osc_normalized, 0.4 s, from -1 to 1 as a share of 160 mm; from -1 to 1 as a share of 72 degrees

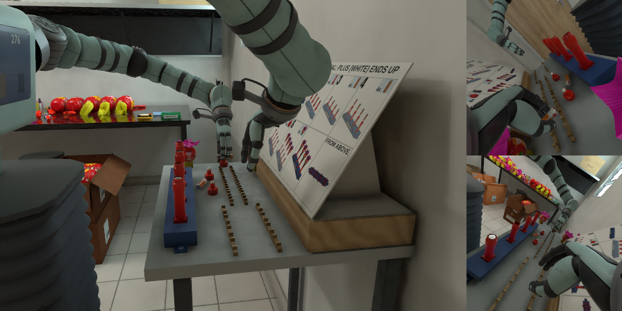R 520 -70 932, -24 1 -97, 4 100 0, 30, tips 13 18 105, 18 60 105, 4 61 105. L 517 313 834, -1 -15 -99, -13 98 -14, 10, tips 13 -28 104, 17 -52 105, 3 -51 106. Base. Camera 405 -629 1107, 14 95 -28, 99 -15 0

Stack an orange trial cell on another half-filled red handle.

[0.000, 0.000, 0.000, 0.000, 0.000, 0.000, 0.25, 0.000, 0.000, 0.000, 0.000, 0.000, 0.000, 0.000, 0.000, 0.000, -0.170, -0.173, 0.245, -0.325, 0.142, 0.333, 1.00, 0.000, 0.000, 0.000, 0.000, 0.000, 0.000, 0.000, 0.000, 0.000, 0.000, 0.000, 0.000]
